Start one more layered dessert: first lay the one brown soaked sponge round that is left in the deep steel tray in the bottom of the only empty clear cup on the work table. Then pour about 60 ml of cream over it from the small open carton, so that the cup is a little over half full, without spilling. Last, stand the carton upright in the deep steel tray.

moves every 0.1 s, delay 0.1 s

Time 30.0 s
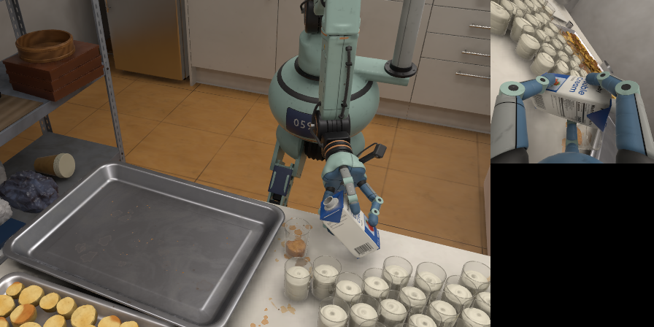C536 R553655420506525403403478488064t500462646i531514645m458523647e546553483

R486501503498500488500
R488501502498500488500
R490501501498500488500
R494501501498500489500
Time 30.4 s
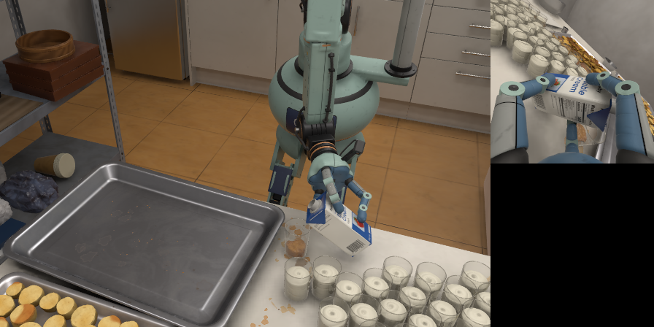C536 R547655421510520403401495488063t500462646i531514645m458523647e539556482

R496501501498500490500
R499500500498500493500
R500499500499500495500
R500499500499500496500m514493498
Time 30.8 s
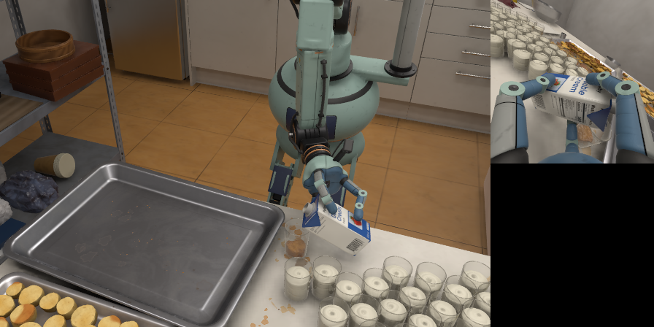C536 R546655421513515402401508488063t500462646i531514645m458523647e536559481

R500499500499500497500
R500499500499500497500
R500498500499500497500
R500499501500500497500
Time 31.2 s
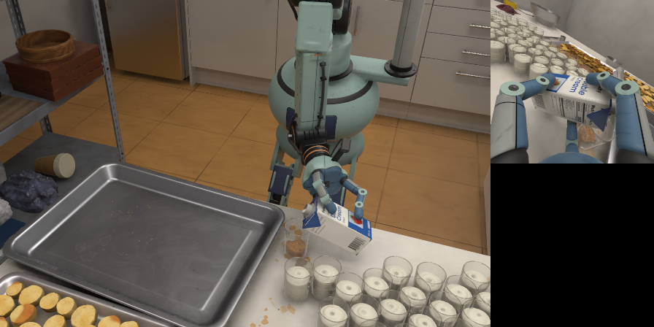C536 R546655421514514402402513488063t500463646i531514645m458523647e535560480

R500499501500500497500
R500499500499500497500
R500499500499500497500
R500499500499500497500
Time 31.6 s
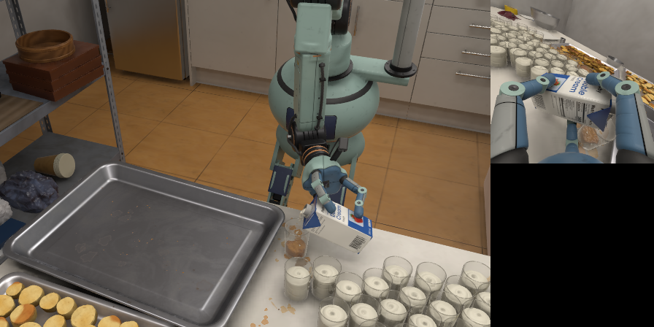C536 R546655421514512402402517488063t500463646i531514645m458523647e535561480

R500498500499500497500
R500498500500500497500
R500498500500500497500
R500499500499500496500
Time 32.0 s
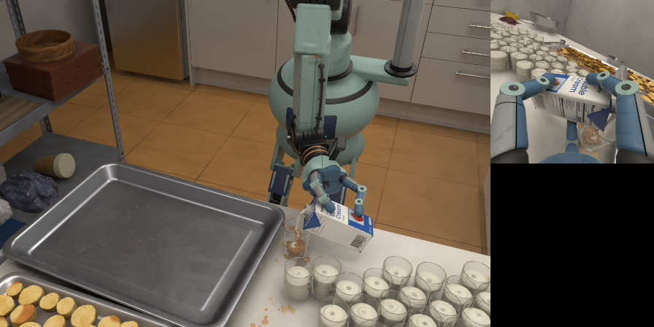C536 R546654421515511402403521488063t500463646i531514645m458523647e534561480

R500499500499500496500
R500498500499500497500
R500498500499500497500
R500499500500500497500
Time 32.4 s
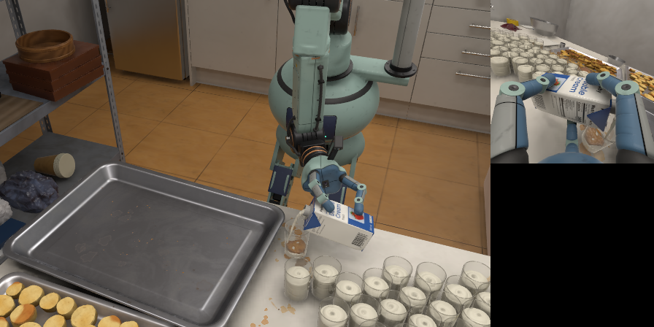C536 R546654421515509402404527488063t500463646i531514645m458523647e534562480

R500499500500500497500
R500498501499500497500
R500498501499500497500
R499498500499500497500
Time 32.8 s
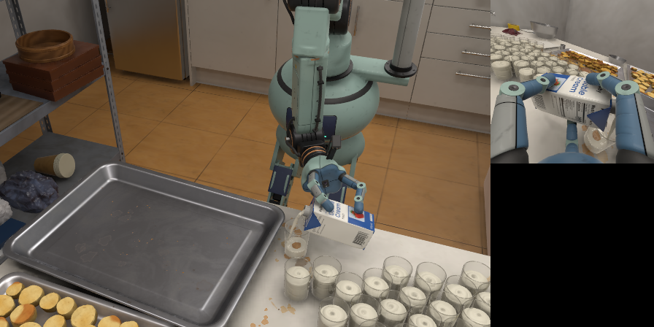C536 R546653421516507401406531487063t500463646i531514645m458523647e534562480

hold
R500499500500500499500
hold
hold
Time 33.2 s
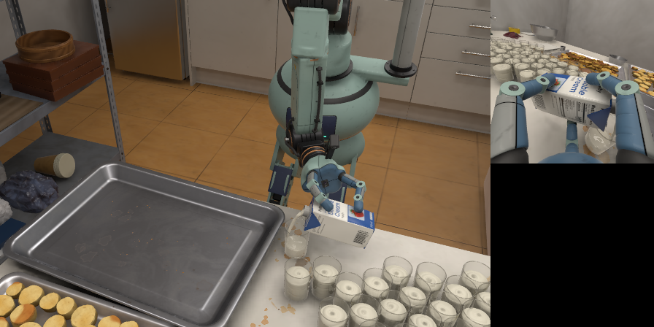C536 R546653421516507401407533487063t500463646i531514645m458523647e533562480

hold
hold
hold
hold
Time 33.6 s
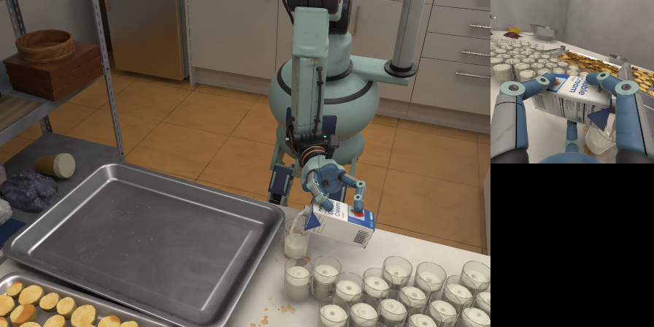C536 R546653421516507401407533487063t500463646i531514645m458523647e533562480

hold
hold
hold
hold
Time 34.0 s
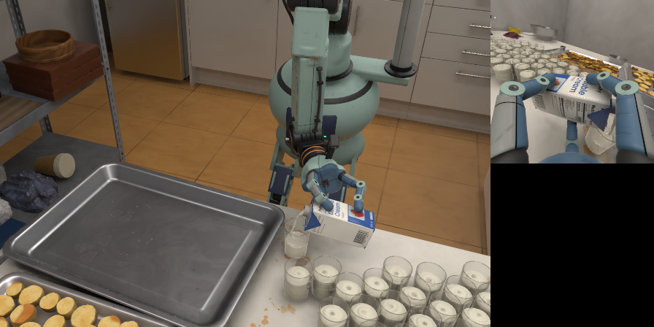C536 R546653421516507401406533487063t500463646i531514645m458523647e533562480

hold
R500500500
hold
hold
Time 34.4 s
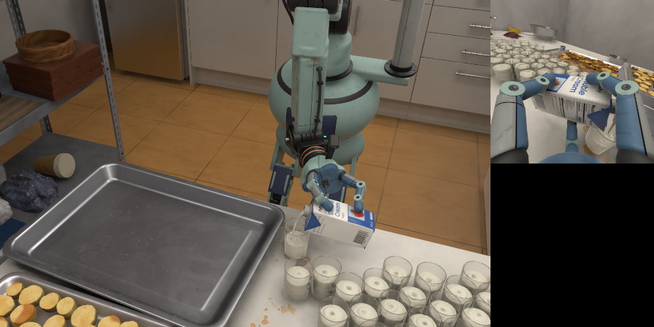C536 R546653421516507401406533487063t500463646i531514645m458523647e533562480

hold
hold
R500500500500500501500
R500500500500500502500
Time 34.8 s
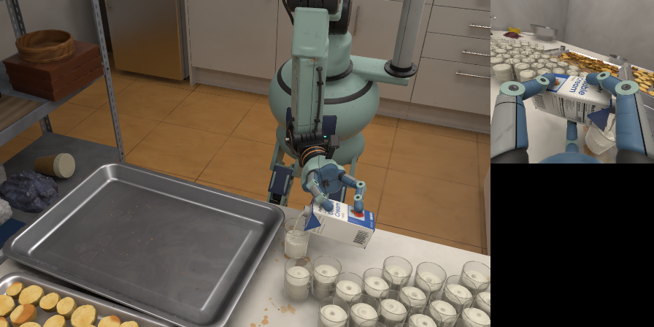C536 R546653421516507401406533487063t500463646i531514645m458523647e533562480

R500501500501500503500
R500502500501500506500
R501502500501500510500
R501502501502500511500
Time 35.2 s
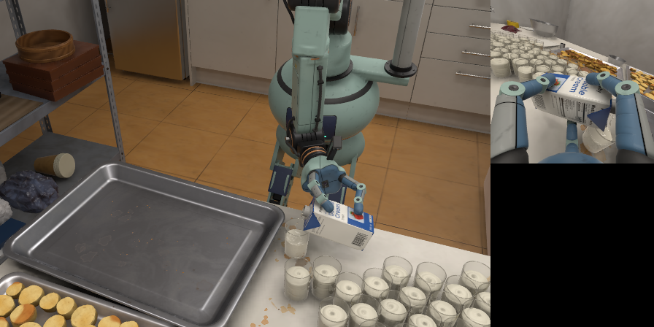C536 R546654421515509402404526488063t500463646i531514645m458523647e534562480

R501502501502500510500
R500501500501500507500
R500501500501500505500
hold
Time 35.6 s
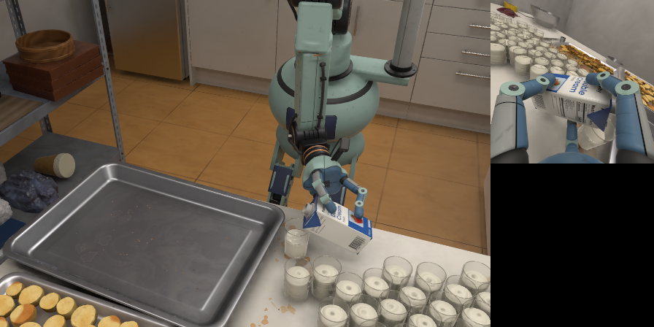C536 R546655421514513402402513488063t500463646i531514645m458523647e535560480

hold
hold
hold
hold
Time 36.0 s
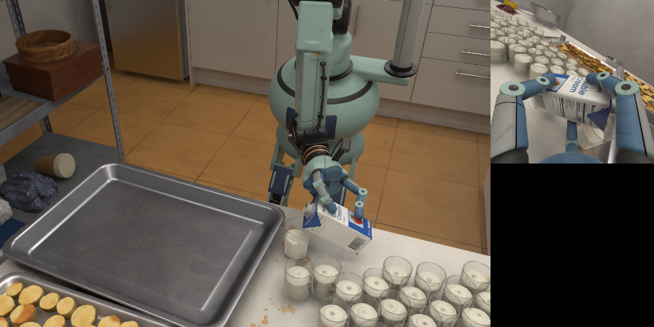C536 R546655421513514402401512488063t500463646i531514645m458523647e535560481

hold
hold
hold
hold
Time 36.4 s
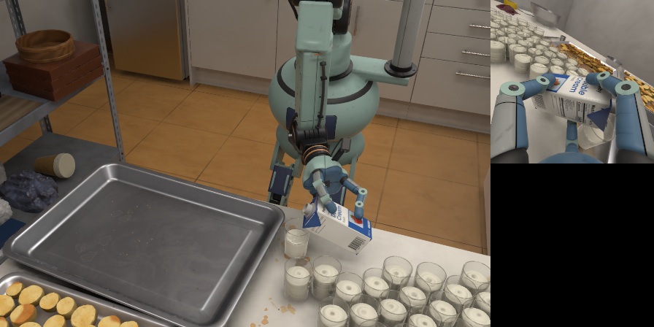C536 R546655421513514402401512488063t500463646i531514645m458523647e535560481

R500498500500500503500
R501496500501500506500
R503494500502500510500
R505492499503500514500
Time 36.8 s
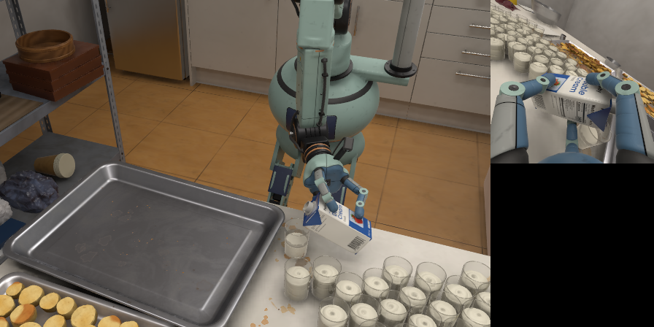C536 R546654421512516402401506488063t500463646i531514645m458523647e536558481

R506491499503500516500
R506490499503500517500
R505490500503500518500
R503490500503500518500
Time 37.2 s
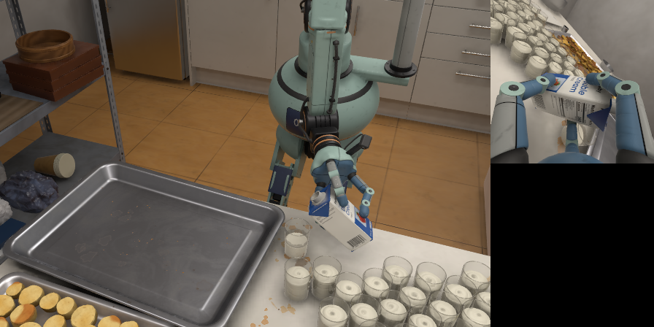C536 R549650421508523403402482488063t500463646i531514645m458523647e541551485

R500489500503500518500
R496488500503500517500
R492488501503500517500
R488488501503500518500
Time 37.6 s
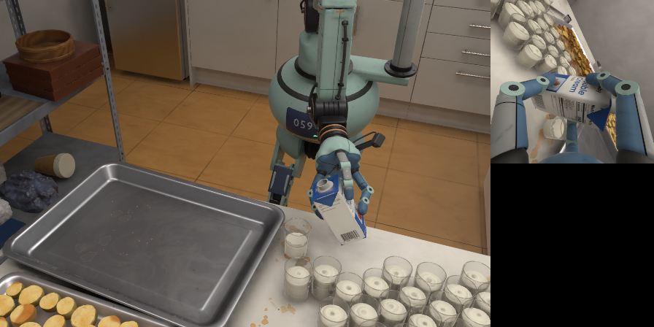C536 R548646421501529404410458487063t500463646i531514645m458523647e545543489

R480488501503500518500
R470489500503500517500
R458493498502500515500
R450496497502500512500
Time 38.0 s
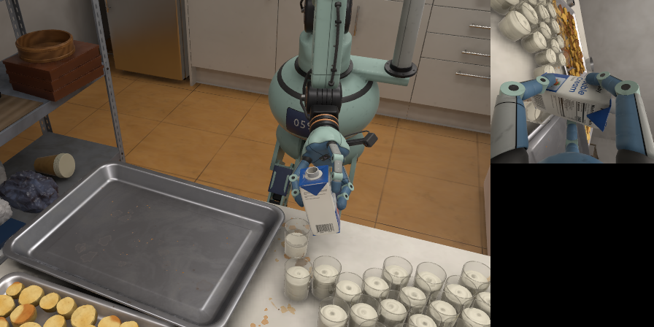C536 R537641421493533406424437484063t500463646i531514645m458523647e543536495

R446498497502501509500
R447499497501501508500
R446501497501500508500
R447503497501500507500
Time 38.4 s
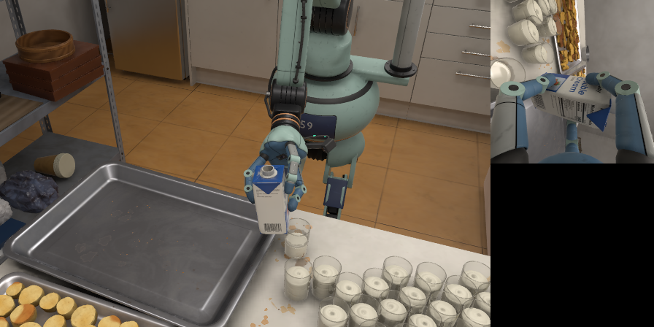C536 R514641420488534407434427482063t500462646i531514645m458522647e531536499

R449506497501500506500
R455509497501500505500
R460516498501501504500
R464522498501501503500
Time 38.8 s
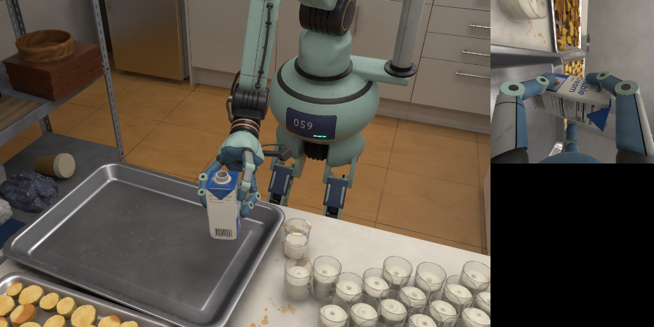C536 R493645419485534407441422481063t500462646i531514645m458522647e519541500

R470526498
R477527499
R486522500
R493516500
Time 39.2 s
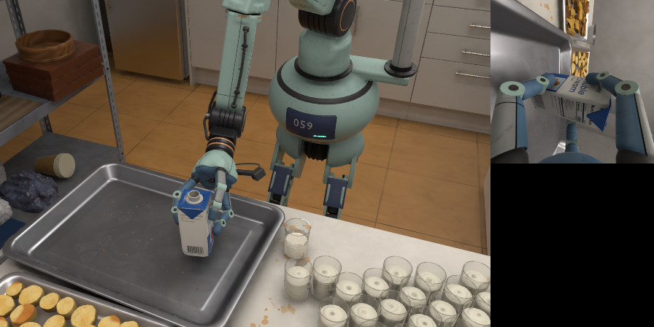C536 R480656419484535407442421480063t500462646i531514645m458522647e510551497

R497512500
R499511501
R499509501
R500507500
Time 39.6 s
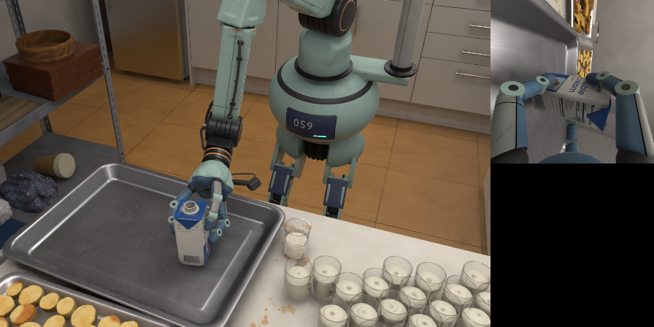C536 R479662419484534408442421481063t500462646i531514645m458522647e507557495

R500505500
hold
hold
hold
